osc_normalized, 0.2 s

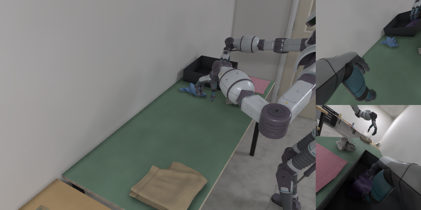R 768 -438 891, 1 27 -96, 1 96 27, 50, tips 21 23 153, 30 93 155, 6 93 154. L 591 338 1067, 0 0 -100, -94 34 0, 70, tips 22 -13 153, 30 -103 155, 6 -103 155. Base. Camera 35 1725 1905, 47 -71 -52, -84 -54 -2

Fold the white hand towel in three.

[-0.003, -0.003, 0.160, -0.088, 0.003, -0.021, 0.16, 0.000, 0.000, 0.000, 0.000, 0.000, 0.000, 0.000, 0.000, 0.000, 0.000, 0.000, 0.000, 0.000, 0.000, 0.000, -0.18, 0.000, 0.000, 0.000, 0.000, 0.000, 0.000, 0.000, 0.000, 0.000, 0.000, 0.000, 0.000]
